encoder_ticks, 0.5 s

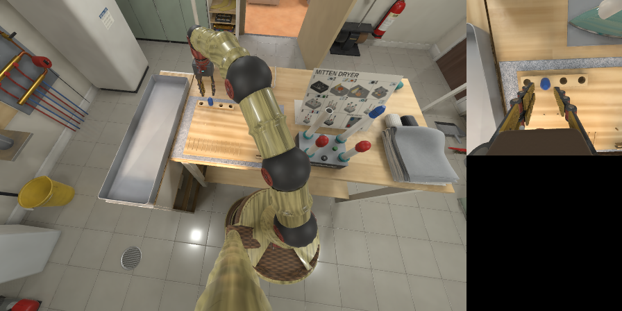R joints -30 41 15 55 0 69 33, 693 379 126, 0 0 -100, -6 -100 0, 44. Torso joints 216. Base. Camera 37 200 796, 38 2 -92, 6 -100 0
1710,2513,2224,2671,2049,2830,2423,44,216,0,0,2048

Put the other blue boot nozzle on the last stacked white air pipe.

1712,2521,2237,2678,2049,2802,2421,44,216,0,0,2048
